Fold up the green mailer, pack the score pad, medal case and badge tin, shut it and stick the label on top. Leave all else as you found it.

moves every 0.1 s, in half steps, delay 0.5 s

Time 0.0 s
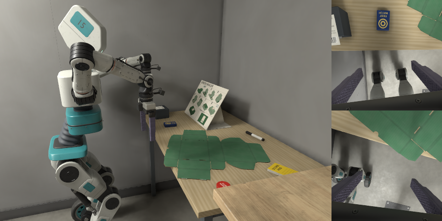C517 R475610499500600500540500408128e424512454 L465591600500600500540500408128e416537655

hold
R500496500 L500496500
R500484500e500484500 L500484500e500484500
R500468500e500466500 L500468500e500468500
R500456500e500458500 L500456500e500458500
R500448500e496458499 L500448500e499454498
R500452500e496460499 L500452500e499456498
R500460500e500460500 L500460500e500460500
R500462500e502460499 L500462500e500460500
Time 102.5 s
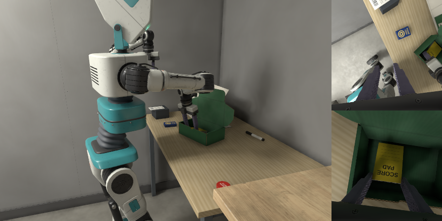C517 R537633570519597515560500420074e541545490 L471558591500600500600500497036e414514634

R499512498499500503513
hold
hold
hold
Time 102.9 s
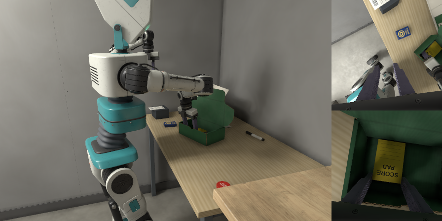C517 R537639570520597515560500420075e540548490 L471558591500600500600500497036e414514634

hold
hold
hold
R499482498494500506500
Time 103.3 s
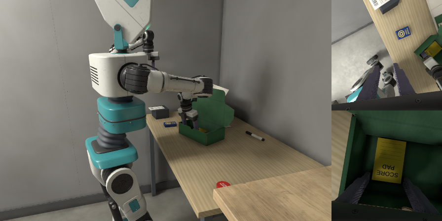C517 R537640569520597515560500420088e540549490 L471558591500600500600500497036e414514634

R502466493488500515532
R508470478486506520500
R513482462484512522500
R517492456487514519500e511496482
R514498461492514513500e512494479
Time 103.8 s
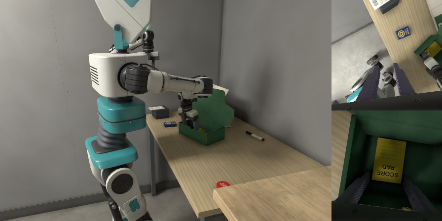C517 R537639569517598513560500420088e539549491 L471558591500600500600500497036e414514634

R497500473
R482500483
R472500486
R468500486498502501500
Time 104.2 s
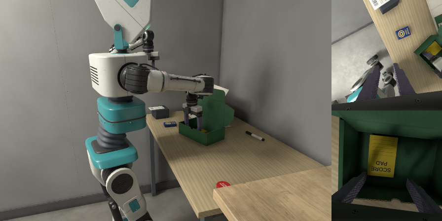C517 R539634564504600503555500417115e540547490 L471558591500600500600500497036e414514634

R467500484
R468502486
R473502488
R477500489
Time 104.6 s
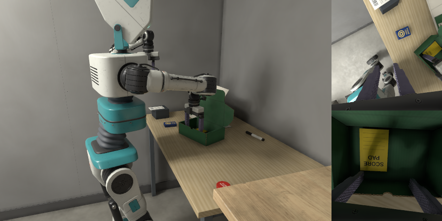C517 R536634558500600501551500414120e543547485 L471558591500600500600500497036e414514634

R485500492
R492500496
R501492502
R508486506
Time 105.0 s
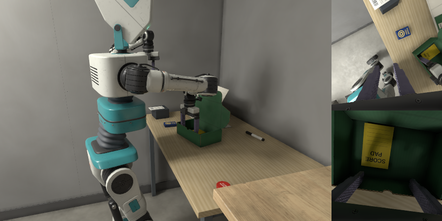C517 R530634555500600500551500414120e544547484 L471558591500600500600500497036e414514634

R508488506
R503496503
hold
hold
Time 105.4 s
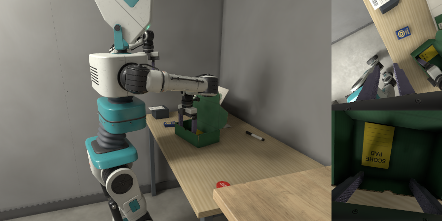C517 R528633554500600500551500414120e544547483 L471558591500600500600500497036e414514634

R500456500 L511522507501518497500
R499412498500500500460e510448492 L523546513503538495540
R501394489500498500460e512436485 L529564518503548495540
R501396477500496500460 L532572521502550493540
R503404453500486500500 L535582524504550492540
